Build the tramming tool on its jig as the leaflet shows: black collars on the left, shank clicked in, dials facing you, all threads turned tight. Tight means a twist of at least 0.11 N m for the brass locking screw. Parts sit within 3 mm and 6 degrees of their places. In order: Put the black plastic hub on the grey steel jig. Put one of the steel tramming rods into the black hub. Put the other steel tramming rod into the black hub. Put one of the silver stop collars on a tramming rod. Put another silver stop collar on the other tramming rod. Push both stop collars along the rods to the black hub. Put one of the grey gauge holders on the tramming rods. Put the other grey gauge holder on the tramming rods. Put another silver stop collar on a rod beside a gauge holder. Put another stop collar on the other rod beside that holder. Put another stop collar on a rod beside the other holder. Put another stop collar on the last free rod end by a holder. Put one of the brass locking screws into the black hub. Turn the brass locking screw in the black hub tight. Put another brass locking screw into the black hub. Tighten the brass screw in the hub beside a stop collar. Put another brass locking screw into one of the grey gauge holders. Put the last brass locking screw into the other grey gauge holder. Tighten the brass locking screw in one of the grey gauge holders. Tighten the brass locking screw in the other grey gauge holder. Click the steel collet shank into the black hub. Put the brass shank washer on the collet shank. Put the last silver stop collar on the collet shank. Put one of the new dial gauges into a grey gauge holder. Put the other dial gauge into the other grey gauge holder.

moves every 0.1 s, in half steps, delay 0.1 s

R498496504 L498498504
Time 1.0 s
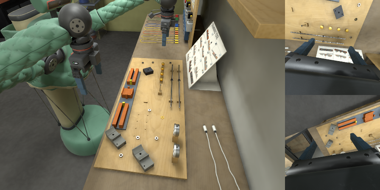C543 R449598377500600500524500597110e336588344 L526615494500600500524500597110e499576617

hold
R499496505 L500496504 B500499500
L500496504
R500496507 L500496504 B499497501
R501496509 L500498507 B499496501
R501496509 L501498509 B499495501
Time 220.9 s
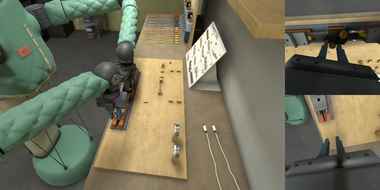C543 R465641373500600500599499486021e377578282 L473657440500600500520500598029e465574564

L498498502500388500500e503504490
L498498502498384500500
L498496502498384500500e502504496
L496498502500388500500
L498498502500386500500e503502490
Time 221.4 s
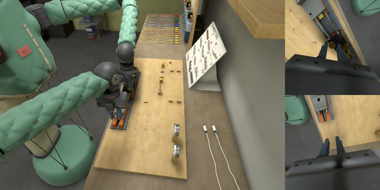C543 R465641373500600500599499486021e377578282 L473657440500600500428500569029e465573564

L498498502500398500483
L498496502500434500500
L498498502500474500500
L498498502
L498498502500510500500
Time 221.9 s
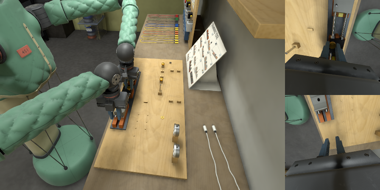C543 R465641373500600500599499486021e377578282 L473657440500600500404500527021e465573563

L498498502500550500500e503506492
L498498502500590500500
L498498502500610500500e503508492
L498498502500612500500
L498498502500616500500e503510492
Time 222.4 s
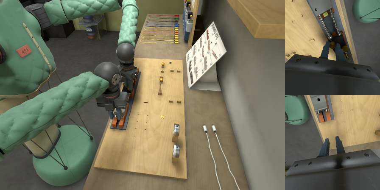C543 R465641373500600500599500486021e377578282 L473657440500600500446500584021e465573563

L498498502500614500500
L498498502500614500500e503508492
L498498502500612500500
L498498502500614500500e503506492
L498498502500616500500
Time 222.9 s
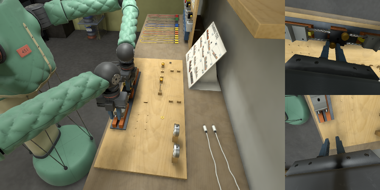C543 R465641373500600500599500486021e377577282 L473657440500600500543500590021e466574563

L498498502500616500500e503508492
L498498502500614500500
L498498502500614500500e502506496
L498498502500614500500
L498498502500614500500e503508492
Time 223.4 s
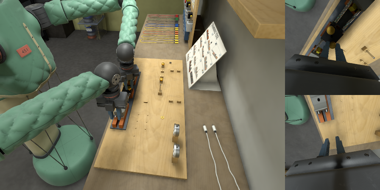C543 R465641373500600500599500486021e377578282 L473657440500600500599500511021e465574564

L498498502500614500500
L498498502500612500500e503510492
L498498502500614500500
L498498502500614500500e502506496
L498498502500614500500
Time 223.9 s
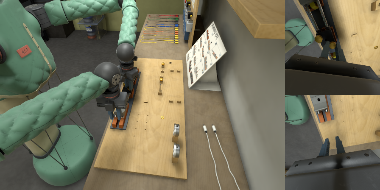C543 R465641373501600500599499486021e377578282 L473657440500600500562500421021e465575564

L496498502500612500500e503508492
L498498502500614500500
L498498502500614500500e503506492
L498498502500614500500
L498498502500616500500e503506492
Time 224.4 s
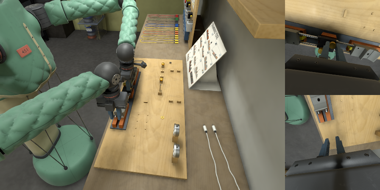C543 R465641373500600500599499486021e377578282 L473657440500600500466500406021e466575564

L498498502500614500500
L498498502500612500500e503508492
L498498502500616500500
L498498502500590500500
L498498502500548500500e502504496
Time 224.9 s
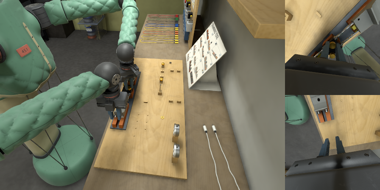C543 R465641373500600500599500486021e377577282 L473657440500600500404500473021e466576564

hold
hold
hold
L498498502500500500510
L498498502500500500508
hold
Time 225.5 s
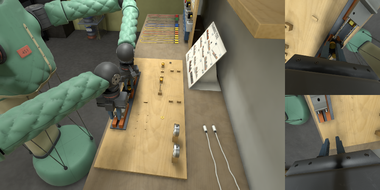C543 R465641373500600500599499486021e377578282 L473657440500600500402500480021e465575564

hold
hold
hold
L498498502498476498500
L498496502500432498500
L496496502500398500500e503506492
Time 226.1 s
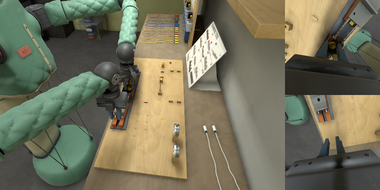C543 R465641373500600500599499486021e377578282 L474657440500600500405500468029e465576564

L496496502500386500500
L498498502500386500500e503504492
L498500502500388500500
L498498502498388500500e502506496
L498498502498386500500
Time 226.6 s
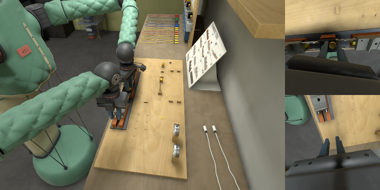C543 R465641373500600500599499486021e377578282 L473657440500600500475500403029e465576564

L498496502500386500500e503504490
L498496502500384500500
L498496502500386500500e503504490
L498498502500386500500
L498498502500388500500e503504490
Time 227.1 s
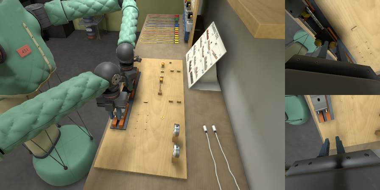C543 R465641373500600500599500486021e377577282 L473657440500600500577500436029e465575564

L498498502500388500500
L498496502500388500500e503502490
L498496502500388500500
L498496502500386500500e502500496
L498498502498386500500
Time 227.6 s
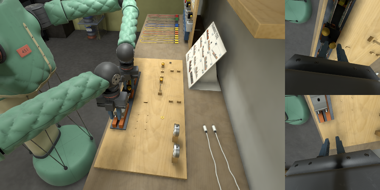C543 R465641373500600500599499486021e377578282 L473657440500600500598500520029e465574564

L498498502500386500500e503504492
L498496502500388500500
L498496502500384500500e503500490
L496500502500388500500
L498496502500386500500
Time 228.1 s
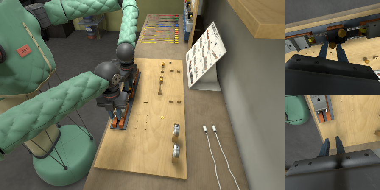C543 R465641373500600500599500486021e377578282 L473657440500600500525500597029e465574563

L498498502498386500500e502504496
L498498502498384500500
L498496502500386500500
L498498502500384500500e503506492
L498498502500386500500
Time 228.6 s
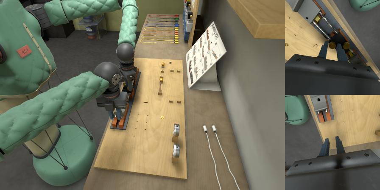C543 R465641373500600500599499486021e377578282 L473657440500600500438500579029e465574564

L498496502500392500483
L498498502500428500500e503506490
hold
hold
L498496502500504500500
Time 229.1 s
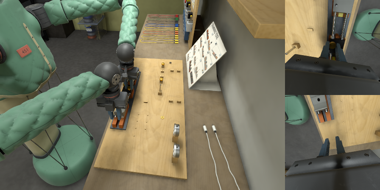C543 R465641373500600500599500486021e377578282 L473657440500600500404500527021e465573563

L498496502500540500500
L498496502500584498500e503512492
L498496502500608498500e503510492
L498496502500614500500e503508492
L498498502500612500500
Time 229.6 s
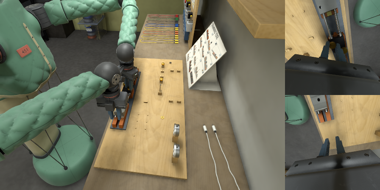C543 R465641373500600500599499486021e377577282 L473657440500600500435500576021e466574563

L498498502500612500500e503508492
L498496502500616500500
L496496502500614500500e502504496
L496498502500616500500
L498498502500612500500e503508492
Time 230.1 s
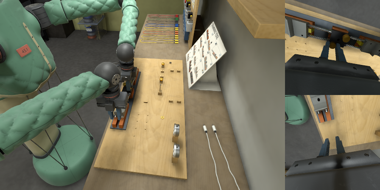C543 R465641373500600500599500486021e377578282 L473657440500600500531500595021e465574563

L498498502500612500500
L498498502500614500500
L496498502500616500500e502508496
L498498502500614500500
L498498502500614500500e503510492
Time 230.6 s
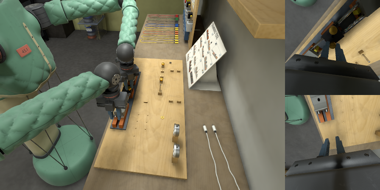C543 R465641373500600500599500486021e377578282 L473657440500600500599500516021e465575564

L498498502500616500500
L498498502500616500500e503504492
L498498502500612500500
L498498502500614500500
L498498504500614500500e502506496
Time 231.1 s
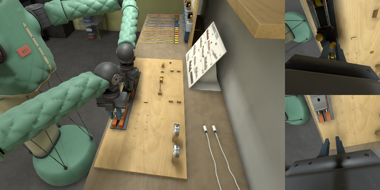C543 R465641373500600500599499486021e377578282 L473657440500600500573500432021e466575564

L498498504500616500500
L498498502500616500500
L498498502500614500500e503508494
L498498502500614500500
L498498502500612498500e503506492
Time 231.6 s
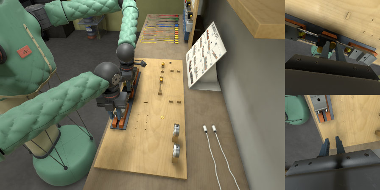C543 R465641373500600500599499486021e377578282 L473657440500600500480500402021e465575564

L498498502500614500500
L498498502500616500500e503506492
L498498502500616500500
L498498502500598500500
L498498502500554500500
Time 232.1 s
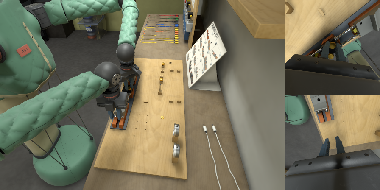C543 R465641373500600500599500486021e377577282 L473657440500600500406500465021e466576564

hold
hold
L498498502500500500510
L498498502500500500508
hold
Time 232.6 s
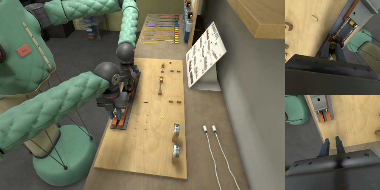C543 R465641373500600500599499486021e377577282 L473657440500600500402500479021e466576564

hold
L498496502500498500500
L496496502500464500500e502500496
L496496502500420498500
L498496502500394498500e502500496
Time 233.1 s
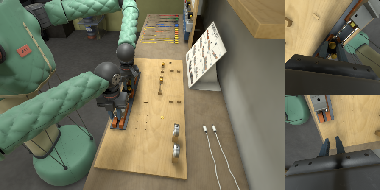C543 R465641373501600500599499486021e377578282 L473657440500600500416500445029e466576564

L498494502498388500500
L498496502498388500500e502506496
L498498502500384500500
L498498502500386500500e503504492
L498496500500386500500
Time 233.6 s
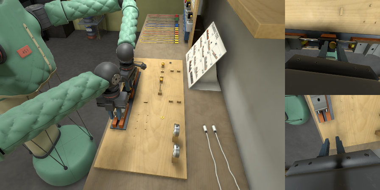C543 R465641373500600500599499486021e377578282 L473657440500600500491500400029e465575564

L498496502500388500500e503500490
L496498502500384500500
L498498502500386500500
L498498502500386500500e503508492
L498498502500386500500
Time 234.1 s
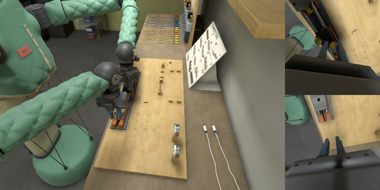C543 R465641373500600500599499486021e377578282 L473657440500600500579500439029e466575564

L498496502500386500500e503504490
L498498502498388500500
L498496502498386500500e501500494
L498498502500386500500
L498496502500386500500
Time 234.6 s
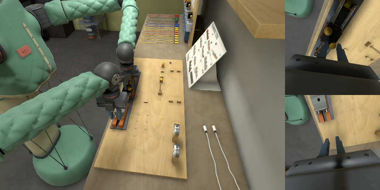C543 R465641373500600500599500486021e377578282 L473657440500600500593500536029e465574564

L498498502500388500500e503506492
L498496502500386500500
L498496502500386500500e503502490
L496498502498386500500
L498498502498386500500e502504496
